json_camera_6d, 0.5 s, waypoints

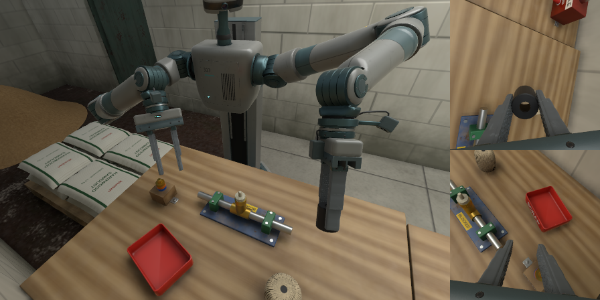R -159 54 650, 20 98 9, -97 21 -15, 45. L 212 139 455, -3 99 15, -15 14 -98, 42. Base. Camera 584, -7 -78 -62
{"right": {"position": [-0.159, 0.054, 0.650], "rotation": [0.164, 0.062, -0.984, -0.967, 0.210, -0.148], "gripper": 0.045}, "left": {"position": [0.212, 0.139, 0.455], "rotation": [0.989, 0.046, -0.140, -0.146, 0.141, -0.979], "gripper": 0.042}, "base": [0.000, 0.000, 0.000]}

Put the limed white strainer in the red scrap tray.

{"right": {"position": [0.040, 0.095, 0.590], "rotation": [0.359, -0.024, -0.933, -0.869, 0.356, -0.343], "gripper": 0.045}, "left": {"position": [0.211, 0.139, 0.455], "rotation": [0.989, 0.047, -0.139, -0.145, 0.140, -0.980], "gripper": 0.033}, "base": [0.000, 0.000, 0.000]}
